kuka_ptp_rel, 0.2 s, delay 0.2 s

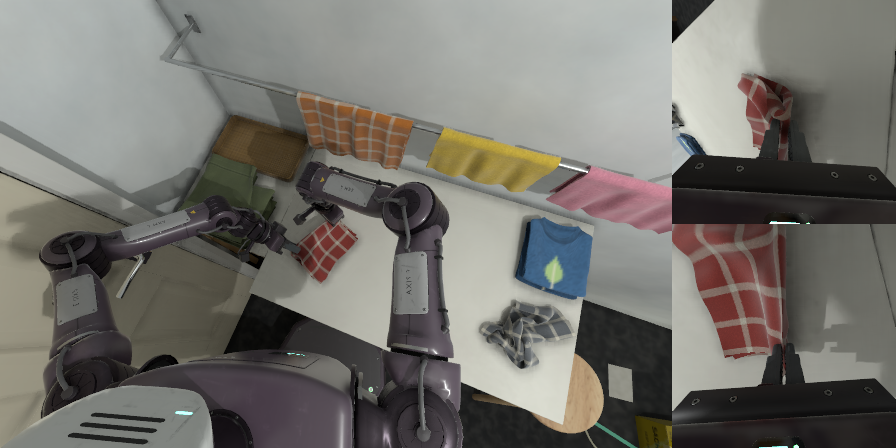R joints 87 7 -121 69 -59 8 19, 520 -39 68, 0 0 -100, 69 72 0, 4. L joints 72 42 -106 95 -43 11 100, 419 67 68, -12 -53 -84, 61 63 -48, 11. Torso joints 822. Base. Camera 192 -157 988, 32 10 -94, 4 -100 -9

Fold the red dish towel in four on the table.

R: PTP_REL {A1 -2.35, A2 -3.58, A3 -1.03, A4 -6.61, A5 0.68, A6 1.65, A7 -1.73}
R: GRIP(0.0)
L: PTP_REL {A1 -0.72, A2 -0.72, A3 -0.65, A4 -2.42, A5 0.63, A6 -0.57, A7 -1.80}
L: GRIP(5.8)
